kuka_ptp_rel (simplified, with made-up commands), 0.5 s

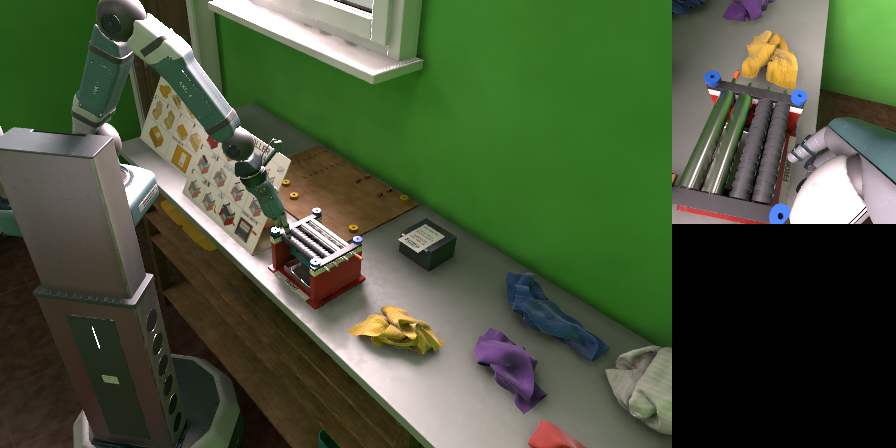R joints 91 17 129 13 66, 85 -451 1052, 55 -8 -83, -74 -50 -44, 72, tips 15 -12 123, 15 106 124, 6 44 76. Torso joints 747. Base. Camera -1051 -747 1890, 80 11 -59, 15 -99 2

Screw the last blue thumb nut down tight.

PTP_REL {A1 -0.11, A2 0.21, A3 1.12, A4 -4.48, A5 -13.96}
GRIP(45.6)
SET_thumb({thumb_x 0.0, thumb_y 18.6, thumb_z 1.8})
SET_index({index_x 0.1, index_y -18.2, index_z 2.1})
SET_middle({middle_x -0.1, middle_y -0.5, middle_z -1.4})
